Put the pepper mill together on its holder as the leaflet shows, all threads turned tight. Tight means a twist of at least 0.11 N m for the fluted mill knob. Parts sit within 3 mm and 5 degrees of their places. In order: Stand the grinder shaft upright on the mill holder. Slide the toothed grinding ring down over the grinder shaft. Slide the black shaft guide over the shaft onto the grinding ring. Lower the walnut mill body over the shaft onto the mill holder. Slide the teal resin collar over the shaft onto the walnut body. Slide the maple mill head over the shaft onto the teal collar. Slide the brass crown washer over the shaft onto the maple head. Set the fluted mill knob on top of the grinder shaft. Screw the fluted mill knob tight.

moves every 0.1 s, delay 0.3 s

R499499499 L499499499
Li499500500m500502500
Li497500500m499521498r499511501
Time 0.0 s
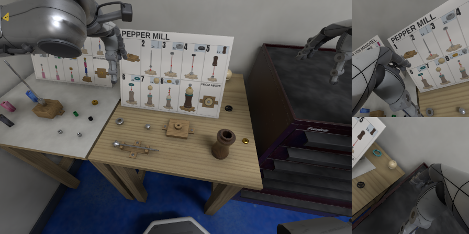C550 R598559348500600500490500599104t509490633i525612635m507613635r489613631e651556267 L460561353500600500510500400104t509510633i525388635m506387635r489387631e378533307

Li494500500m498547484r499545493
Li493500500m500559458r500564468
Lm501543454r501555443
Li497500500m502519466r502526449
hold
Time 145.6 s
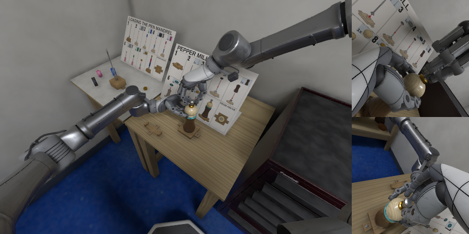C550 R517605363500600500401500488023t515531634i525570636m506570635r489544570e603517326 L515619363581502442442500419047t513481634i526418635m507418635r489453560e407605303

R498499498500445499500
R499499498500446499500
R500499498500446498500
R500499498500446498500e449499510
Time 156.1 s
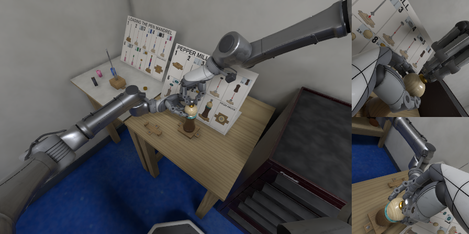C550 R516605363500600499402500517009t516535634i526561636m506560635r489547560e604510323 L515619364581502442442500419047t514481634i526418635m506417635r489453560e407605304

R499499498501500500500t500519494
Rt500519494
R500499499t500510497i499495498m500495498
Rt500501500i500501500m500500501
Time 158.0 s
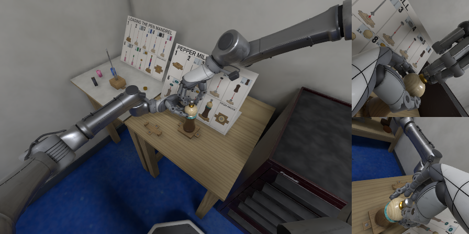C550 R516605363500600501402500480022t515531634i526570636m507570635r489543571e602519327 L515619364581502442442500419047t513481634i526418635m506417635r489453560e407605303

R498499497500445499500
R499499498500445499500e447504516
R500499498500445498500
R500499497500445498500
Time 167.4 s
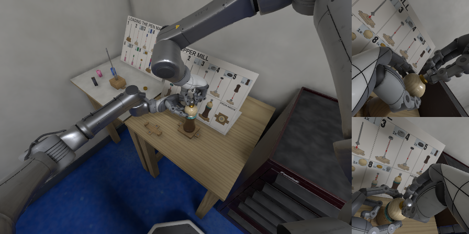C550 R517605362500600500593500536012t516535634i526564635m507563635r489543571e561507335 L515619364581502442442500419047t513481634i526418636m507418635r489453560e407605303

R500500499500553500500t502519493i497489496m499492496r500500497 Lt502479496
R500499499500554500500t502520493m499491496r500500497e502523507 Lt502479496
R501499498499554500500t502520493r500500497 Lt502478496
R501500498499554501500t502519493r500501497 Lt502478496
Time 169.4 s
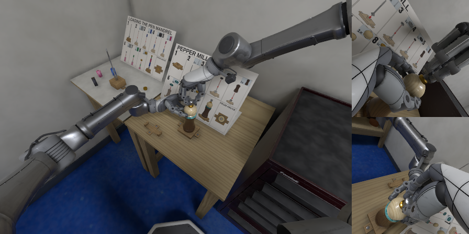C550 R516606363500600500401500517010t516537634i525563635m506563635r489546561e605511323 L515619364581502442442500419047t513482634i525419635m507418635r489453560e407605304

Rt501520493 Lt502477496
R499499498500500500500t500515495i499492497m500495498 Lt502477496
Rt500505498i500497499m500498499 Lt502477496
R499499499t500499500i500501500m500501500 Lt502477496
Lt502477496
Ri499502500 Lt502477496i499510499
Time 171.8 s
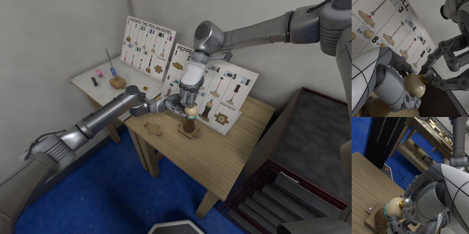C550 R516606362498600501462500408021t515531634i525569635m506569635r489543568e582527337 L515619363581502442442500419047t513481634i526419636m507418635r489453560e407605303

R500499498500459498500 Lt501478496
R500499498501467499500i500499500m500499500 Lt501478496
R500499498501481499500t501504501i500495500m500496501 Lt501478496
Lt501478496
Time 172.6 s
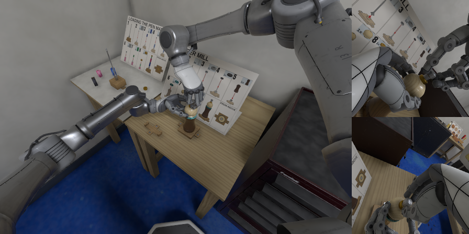C550 R516606362500600500552500415016t516534635i525566635m506566636r489543571e565524340 L516619363581502442442500419047t513481634i526419636m507418635r489453560e407605303

R500499499500515500500m500495500 Lt501478496
R500500499500527500500t501507498i500496499m500498499e511506500 Lt501478496
R501500499500537500500t502518494i499491497m500493496r500500498 Lt501478496
R501499499500544500500t503527490i498486495m500490494r500500497 Lt501478495
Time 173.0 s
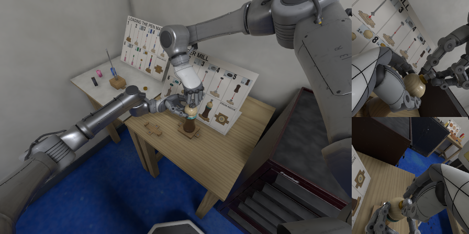C550 R516605362500600500546500411013t516533635i525565636m506561636r489543571e567525340 L515619363581502442442500419047t513481634i526419636m507418635r489453560e407605303

R501499499500547501500t503529488i497485494m499488493r500500497 Lt501478495
R500499499501547501500t503528489m499490495r500500497 Lt501478495
R500499498501547501500t503527489i496484494r500500497 Lt501478496
R500499498500547501500t503527489m500494497r500500497e538495486 Lt501477496
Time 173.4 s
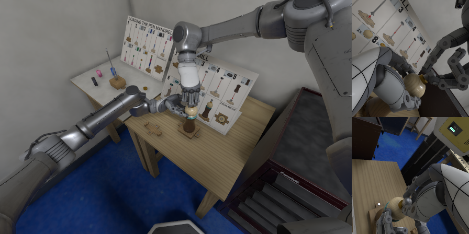C550 R516606362501600500489500401008t516536634i526564635m507559634r489543569e579527338 L516619363581502442442500419047t513481634i526419636m507418635r489453560e407605303

R500499499500547501500t503527489r500500497 Lt501477496
R500499499500547501500t503527489i497483493r500501497 Lt501477496
R500499499500547502500t502527489m500496498r500501497 Lt502477496i499509499
R500499498501546501500t502527489 Lt502477496
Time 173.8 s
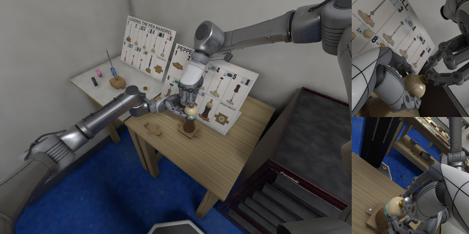C550 R516606362501600500427501431006t516537634i526564636m506555633r489543565e595523332 L515619363581502441441500419047t513482634i526419635m507419635r489453560e407605303

R500499498501541501500t502527489r500501498 Lt502476496
R499498498501533501500t502527489 Lt502477496
R498498498501519501500t502527489r500501499 Lt502476495
R498499498500507501500t502527489r499502499 Lt502476495
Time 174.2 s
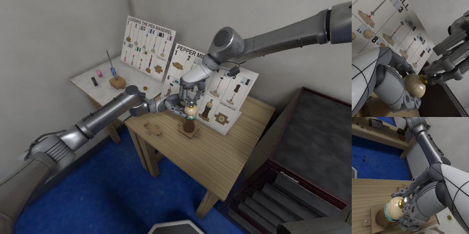C550 R516606363501600500400501494006t516537634i527564635m506556633r489544562e605516324 L515619363581502441441500419047t513482634i526420636m507419635r489453560e407605303

Rt502527489 Lt502477496
Rt502527489i495483493m500496498 Lt502477496
R499498498501500500500t502527489 Lt502477496
Rt502521492i496487495m500497498 Lt502477496
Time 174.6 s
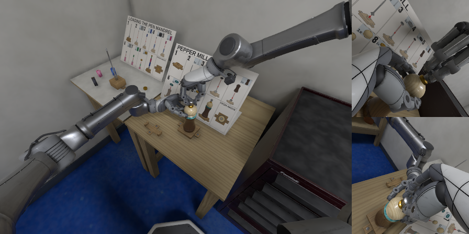C550 R516605363500600499402500518006t516537634i527564635m506556633r489546560e605512323 L515619363581502441441500419047t513482634i526420636m507419635r489453560e407605303

Rt500507498i499495499m500499500 Lt502476495
Rt500499500i501500500m500501500 Lt502476495
Ri501500500 Lt502477495
Ri500501500m500501500 Lt502477496
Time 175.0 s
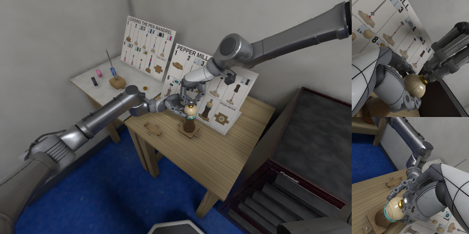C550 R516605363500600500402500518007t516537634i527564635m506556633r488547560e605512322 L515619363581502441441500419047t513482634i526420636m507419635r489453560e407605303

R499499497t500500499i500501500m500502500 Lt502477496
Rt500499499i500503499m500504500 Lt502477496
Rt499496500i500505500m500511501r500498503 Lt502477495
Ri499504500m500513501r501497507 Lt502476495
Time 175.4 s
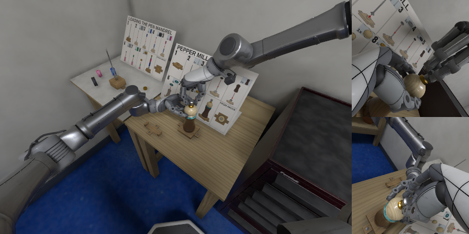C550 R516605363500600500402500518011t516534634i528565636m506557633r488547560e605512322 L515619363581502442442500419047t513482634i526420636m507419635r489453560e407605303

Ri498502500m501510501r501497507 Lt502477495
R499499499500499500500t500501500m501504501r501499507 Lt502477496
R499499499500492500500m501500501 Lt502477496
R500499499500483500500m500499501r500500503 Lt502477496
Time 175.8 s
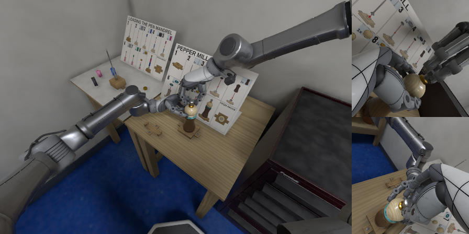C550 R516605363500600500402500518023t515530634i527569635m506568634r489544565e605512322 L515619363581502442442500419047t513482634i526419636m507418635r489453560e407605303

R500500499500472500500 Lt502477496
R499500498500462500500 Lt502477496
R499499498500458500500r500500501e477520519 Lt502477495
R499499498500457499500 Lt502477495
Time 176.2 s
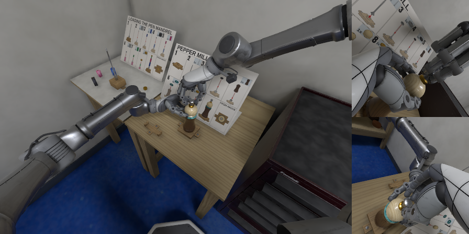C550 R516605363500600500400500499022t515531634i526569635m507570635r490544570e606518325 L515619363581502442442500419047t513481634i526419636m507418635r489453560e407605303

R498499498500456499500 Lt502477495
R499499498500456499500 Lt502477496
R499499498500457499500 Lt502478496
R500499498500459499500 Lt502478496
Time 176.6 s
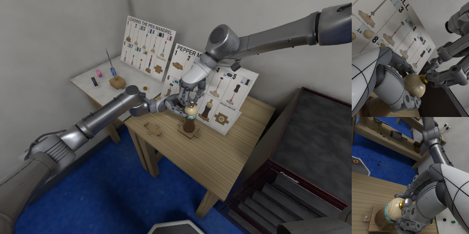C550 R516605362499600501420500440022t515531634i526569635m507570635r490544571e595525332 L515619363581502442442500419047t513481634i526419636m507418635r489453560e407605303

R499499499500467498500 Lt502478496
R499499499500477498500 Lt502478496
R500499498500488499500 Lt502478496
Lt502478496
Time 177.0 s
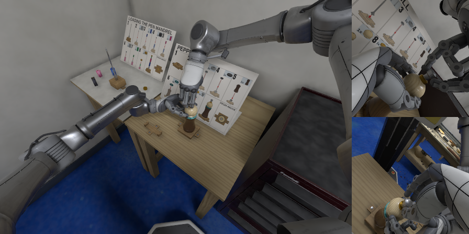C550 R516605362499600500471500404022t515531634i526569635m507570635r490544571e582527337 L515619363581502442442500419047t513481634i526419636m507418635r489453560e407605303

Lt502478496
Rt500501500i500499500m500498500 Lt502478496
Rt501504500i500496500m500495500 Lt502478496
Rm500495500 Lt502478496
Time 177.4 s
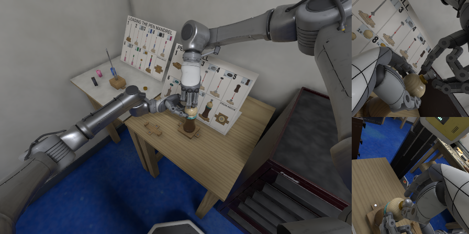C550 R516605362499600500486500401022t515531634i526569635m507570635r490544571e579527338 L515619363581502442442500419047t513481634i526419636m507418635r489453560e407605303

Rt501504500i500496500m500495500 Lt502478496
Rt500499500i500496500m500495500 Lt503477496
Ri500496500m500495500 Lt503477496
Ri500499500m500494500 Lt503477496
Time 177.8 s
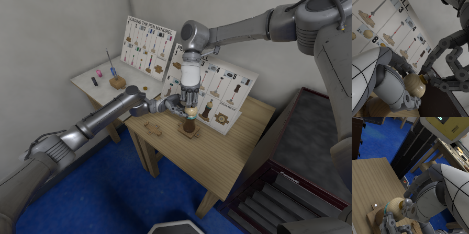C550 R516605362500600500486500401015t516534634i526565635m507565635r490544571e579527338 L515619363581502442442500419047t513481634i526419636m507418635r489453560e407605303

Rt500503500m500499500 Lt503478496
Rt501513497i499496499m500496498r500500498 Lt503478496i498510498
R500500499t502522493i498491497m499492495r500500497 Lt503478496
R500500499500502500500t503525491i498488496m499489494r500500497 Lt503478496
R500499499500510500500t502519493i498491496m499491495r500500497e504500499 Lt503478495
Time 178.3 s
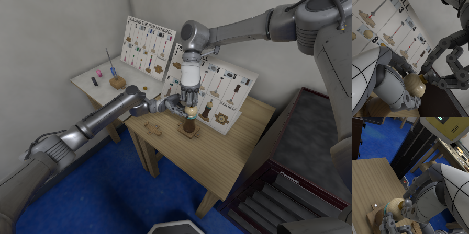C550 R516605362500600500486500401012t516533635i526563635m507561636r490544571e579527338 L515619363581502442442500419047t513481634i526419636m507418635r489453560e407605303

R500499499500519500500t502519494i498489496r500500497 Lt503478495i499510498
R500499498500524500500t502521493i497488496m500492496r500500497 Lt502478495
R500499498500527500500t502523492i497487496m500491496r500500497 Lt502478496
R500499498500528500500t502526490i497486495m500489495r500501497 Lt502478496
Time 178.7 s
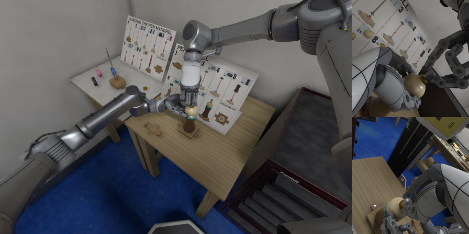C550 R516606362500600500471500404009t516536634i526563635m506559635r490544567e582527337 L516619363581502442442500419047t513481634i525419636m507418635r489453560e407605303

R500499498500529501500t503528489i497485494r500501497 Lt502478496
R500500499500529501500t503528489m499489494r500501497 Lt502478496
R500500499500529500500t503528489i496486494 Lt502478496
R500499498500529500500t503528489r499501498e520493489 Lt502478496
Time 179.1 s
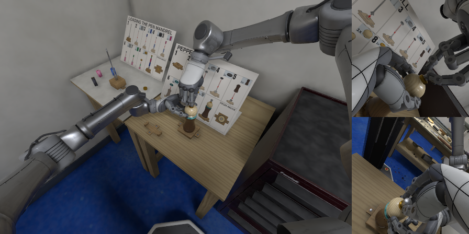C550 R516605362500600500435500424009t516535634i527562635m507559635r490545563e592526334 L515619363581502441441500419047t513481634i526419636m507418635r489453560e407605303

R499499498500529501500t503528489 Lt502478496
R499499498501529501500t503528489r500502499 Lt502477496
R500499498501529501500t503528489 Lt503477496
R500499498500529501500t503528489m499490495 Lt503477496
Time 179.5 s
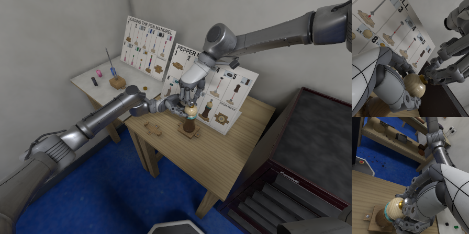C550 R516605362501600499409500458008t516535634i527562635m507559634r489546561e600522329 L515619363581502441441500419047t513482634i526419636m507418635r489453560e407605303

R499499498500528501500t503528489 Lt503477496
R499499499500524500500t503528489 Lt503477496
R499499498500519500500t503528489m500492496 Lt503477496
R499499498501512500500t502528489i496485494 Lt503477496
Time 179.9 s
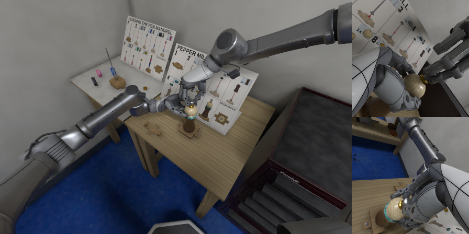C550 R516605363500600500400500499008t516536634i527562635m506557634r489547560e606517324 L515619363581502441441500419047t513482634i526419635m507419635r489453560e407605303

R499499498t502528489 Lt503478496
Rt502528489 Lt503477496
Rt502528489 Lt503477496
Rt502521492i497488495m499494497 Lt503477496
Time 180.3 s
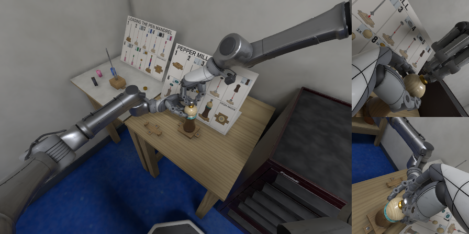C550 R516605363500600500402500517007t516536634i527562635m507557634r489547560e605512323 L515619363581502441441500419046t513482634i526420635m507419635r489453560e407605303

Rt500507498i499496499m500498499 Lt503477496
Rt500499500i500501500m500501500 Lt503477496
Lt503477496
Ri500501500m500501500 Lt503477496
Rt500500499i500501500m500501500 Lt503477496
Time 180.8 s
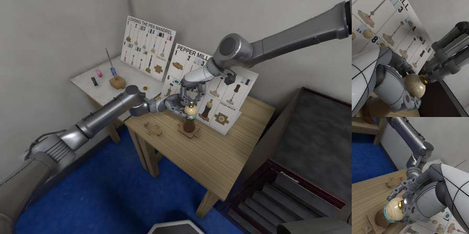C550 R516605363500600500402500517010t516534634i527563636m507558634r489547560e605512323 L515619363581502441441500419046t513482634i526420635m507419635r489453560e407605303

Rt500498500i500503500m500504500 Lt503477495
Rt499496500i499506500m500510501r500498503 Lt503477495
Rt499496500m500513501r500497507 Lt503477495
Rt500498500i499503500m500509501r500497507 Lt503477496
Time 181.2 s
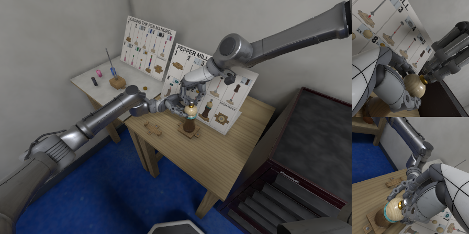C550 R516605363500600500402500518014t516532634i527565636m507559634r489547560e605512323 L515619363581502442442500419046t513482634i526420635m507419635r489453560e407605303

R500499499500499500500t500501500m500503500r500498507 Lt502478496
R500499499500492500500t500503500m500499500r500499505 Lt502478496
R499499498500483500500 Lt502478496
R499500498500469500500 Lt502478496
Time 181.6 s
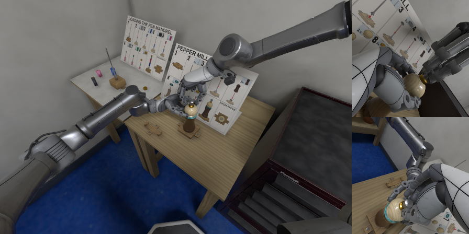C550 R516605362500600500401500517025t515529634i526570636m507571635r489544568e605512323 L515619363581502442442500419046t513481634i525419635m507419635r489453560e407605303

R499500499500456500500 Lt502478496
R499499499499451500500e472523522 Lt502478496
R499499498499452500500 Lt502478496
R498499498500463500500 Lt502478496
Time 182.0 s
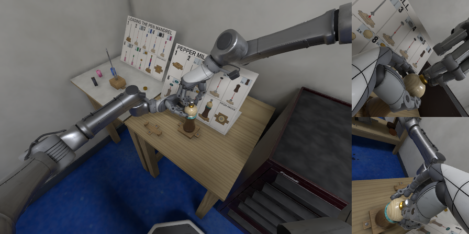C550 R516605362500600501404500472022t515531634i526570636m507570635r489543571e604522327 L515619364581502442442500419046t513481634i525419635m507419635r489453560e407605303

R499499498500477499500 Lt502478496
R500499498500489499500 Lt502478496
Lt502478496
Lt502478496
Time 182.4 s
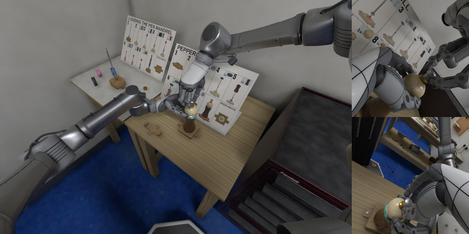C550 R516605362499600500433500426022t515531634i526570636m507570635r489543571e594526333 L515619363581502442442500419046t513481634i525419635m507419635r489453560e407605303

R500499499500500499500t500501500i500498500m500499500 Lt502478496
Rt501505500i500494500m500495500 Lt502478496
Lt502478496
Rt500500499i500494500m500495500 Lt502478496
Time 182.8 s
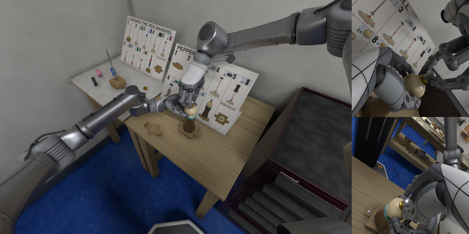C550 R516605362500600500435500424022t515532634i526569636m507570635r489543571e592526334 L515619363581502442442500419046t513481634i525419635m507419635r489453560e407605303

Rt500499500i499494500m500495500 Lt502477496
Ri499496500m500495500 Lt502477496
R499499499i499500499m500495500 Lt502478496
Rm500495500 Lt502478496
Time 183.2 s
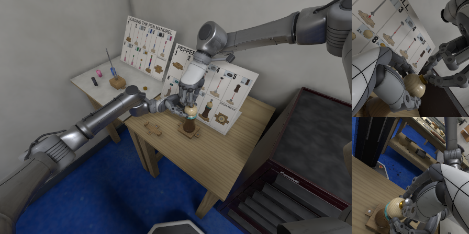C550 R516605362500600500435500424015t516532634i526563636m507564635r489543571e592526334 L515619363581502442442500419046t513481634i525419635m507419635r489453560e407605303

Rt501508498i499494498m500498498 Lt502478496
Rt502518495i499488497m500494496r500501498 Lt502478496
R500499499500502500500t502522493i498486496m499492495r500500497 Lt502478496
R500499499500510500500t502521493r500500497 Lt502478496
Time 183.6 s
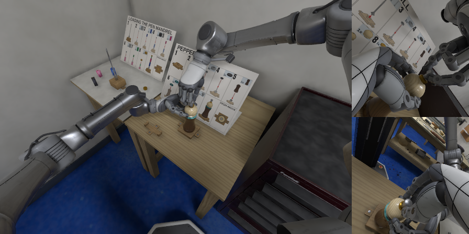C550 R516605362500600500435500424013t515532635i525562635m507560636r489543571e592526334 L515619363581502442442500419046t513481634i525419635m507418635r489453560e407605303

R500499499500518500500t502521493r500500497 Lt502478496
R500499498500522500500t502523492i496486495m500493497r500500497 Lt502478496
R500499498500524500500t502525491i496484494m500493497r500500497 Lt502478496
R500499499501524500500t503528489i496483493m500491495r500500497 Lt502478496
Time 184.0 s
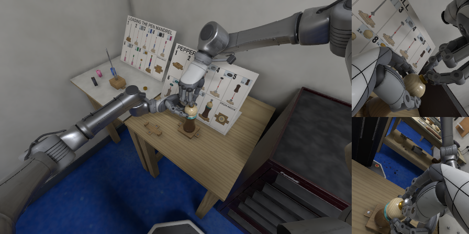C550 R516605362500600500425500434009t516534634i527561636m506558634r489543568e595526332 L515619363581502442442500419046t513481634i525419635m507418635r489453560e407605303

R500499499501524501500t503529489r500501497 Lt502478496
R500499499500524501500t503528489r500501497e512491491 Lt502478496
R500499498500524500500t503528489 Lt502478496
R499499498500524500500t503528489r500501498 Lt502478496
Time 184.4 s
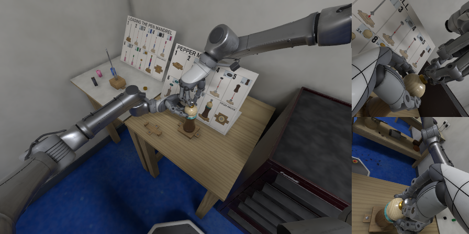C550 R516605362500600500407500464008t516534634i528559636m507558634r489544564e602523328 L515619363581502441441500419046t513481634i525419635m507418635r489453560e407605303

R499499499501524500500t503528489m499491496 Lt502478496
R499499499501523500500t503528489r500501499 Lt502478496
R499499498501519501500t503528489r499502499 Lt502478496
R499499498500511501500t503528489 Lt502478496
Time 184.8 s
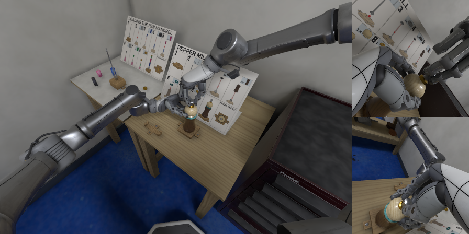C550 R516605363500600500400500500007t516535634i528559636m507558634r489545561e606516324 L515619363581502441441500419046t513481634i525419635m507418635r489453560e407605303

R500499498500504500500t503528489i494484493 Lt502478496
Rt503528489 Lt502478496
Rt503528489 Lt502478496
Rt502521493i496487495m500493497 Lt502478496
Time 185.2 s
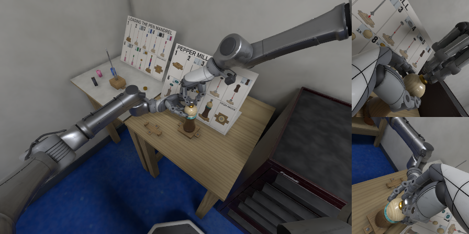C550 R516605363499600500402500517007t516535634i528559636m506558634r488547560e606512323 L515619363581502441441500419046t513481634i525419635m507419635r489453560e407605304

Rt501507498i499496498m500498499 Lt502478496
R499499499t500499500i500501500m500501500 Lt502478496
Lt502478496
Ri500501500m500501500 Lt502478496
Rt500500499i500501500m500501500 Lt502478495
